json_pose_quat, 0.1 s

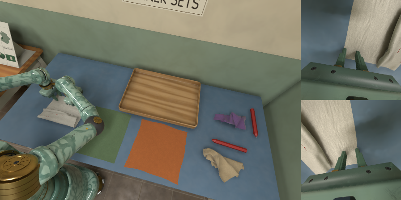R 504 -75 16, 0 0 -100, 100 -8 0, 28. L 521 83 17, 1 -1 -100, -100 8 -1, 28. Base. Camera 118 -584 874, 53 7 -85, 22 -97 5
{"right": {"position": [0.504, -0.075, 0.016], "rotation": [0.001, 0.736, 0.677, -0.001], "gripper": 0.028}, "left": {"position": [0.521, 0.083, 0.017], "rotation": [0.000, 0.677, -0.736, 0.004], "gripper": 0.028}, "base": [0.000, 0.000, 0.000]}

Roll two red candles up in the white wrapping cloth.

{"right": {"position": [0.505, -0.075, 0.013]}, "left": {"position": [0.521, 0.083, 0.014]}}
